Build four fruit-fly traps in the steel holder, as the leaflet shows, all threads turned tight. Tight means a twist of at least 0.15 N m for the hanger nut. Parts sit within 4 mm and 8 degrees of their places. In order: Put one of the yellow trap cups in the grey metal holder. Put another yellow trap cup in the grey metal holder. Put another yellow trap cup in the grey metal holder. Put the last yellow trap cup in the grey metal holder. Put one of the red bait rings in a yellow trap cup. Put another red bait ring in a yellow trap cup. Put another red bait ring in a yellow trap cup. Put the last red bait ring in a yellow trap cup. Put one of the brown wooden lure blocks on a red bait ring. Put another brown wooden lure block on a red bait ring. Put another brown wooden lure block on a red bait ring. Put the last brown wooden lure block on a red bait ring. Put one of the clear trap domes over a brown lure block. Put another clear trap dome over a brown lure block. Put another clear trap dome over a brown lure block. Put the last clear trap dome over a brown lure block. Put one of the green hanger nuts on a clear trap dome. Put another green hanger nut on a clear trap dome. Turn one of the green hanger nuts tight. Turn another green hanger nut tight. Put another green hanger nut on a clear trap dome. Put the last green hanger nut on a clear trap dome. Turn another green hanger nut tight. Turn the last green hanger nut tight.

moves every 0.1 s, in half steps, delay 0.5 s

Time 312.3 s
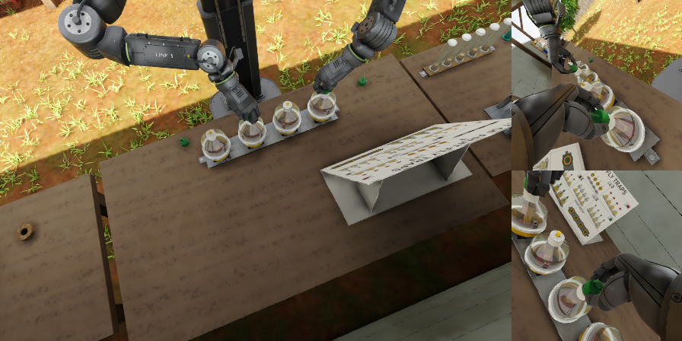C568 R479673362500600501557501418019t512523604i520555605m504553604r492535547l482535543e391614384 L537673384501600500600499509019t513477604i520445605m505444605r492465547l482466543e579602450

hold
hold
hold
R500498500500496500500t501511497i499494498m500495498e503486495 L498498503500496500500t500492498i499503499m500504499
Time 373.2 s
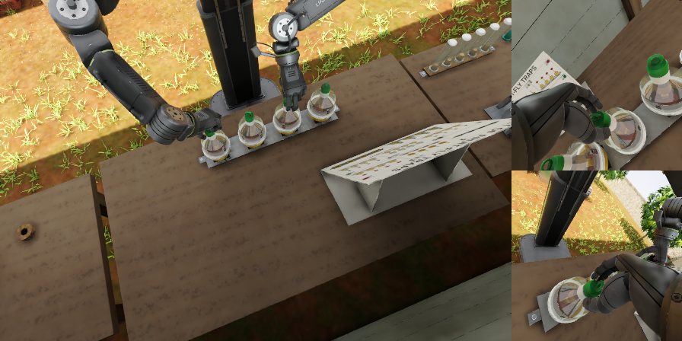C568 R450672350500600500557500582035t513516605i520563605m505563605r492533556l482533550e394601381 L508672373500600500472500596034t513484604i520438605m505437605r491466556l482467550e563604433

R501498506500508500500t500504500i500494500m500496500 L502498504502508501500t500496500i499505500m500505500
R501498506500518500500t500501500i500499500m500499500 L500498503500516500500
R500498503500532500500t500508498i500497499m500496499r500501498l501500499 L500498503500530500500i499501499m500502499
R500498503500562500500t501514496i499495498m500494498r500500497l501500498e452490516 L500500503500556500500t500489497i499504499m499505498r500500498l500500499e522478518
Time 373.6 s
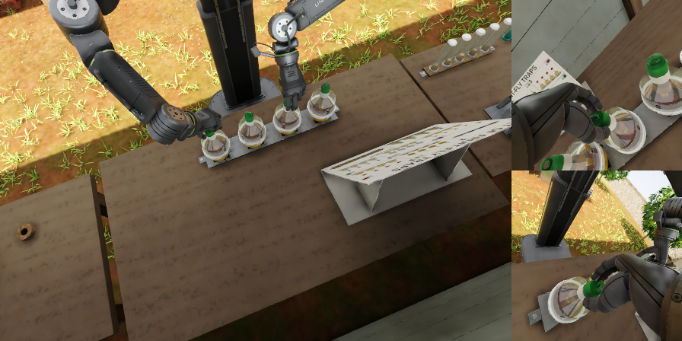C568 R450672350499600500557500582027t513519605i520559606m505559605r492533556l482533550e394601381 L508672373500600500472500596027t513481604i520441605m506441605r491466556l482467550e564604433

R500500503497596500500t502514496 L500500503500584500500t501485496i499505498m499506497l500500498
R500498503497622500500t502514496i499494498m500493497r500500498l501500498 L501500506500608500500i500506499r500500497e525448517
R500498503497636500500t502515496m500492497r500500498l500500498e419464539 L500500507500620503500t500485495i500507498m500508497l501500498
R500498503500626497500t503517495i499493498m500491497r500500498 L502498504500610503500t499483495i499508498r500500498l501500498
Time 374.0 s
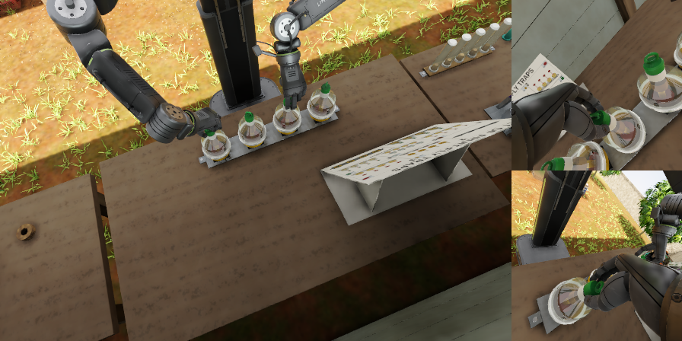C568 R450672351499600500565500576023t512521605i520556605m505556605r492534555l482533550e391601381 L508672373500600500481500598023t513480605i520444605m506444606r491466556l482467550e565603434

R503498502499604494500t503518494i499493498r500500498l500500498 L504496498498588503500m500509497r500500498e483444486
R503498502498584496500m499491497r500500498e488470506 L505496493496570502500t499483494r500500498l500500498e498504499
R502498504500572497500r500500498l500501498e510446497 L503498495496562502500r500500498
R503498507500570497500e507468497 L502498501496564502500
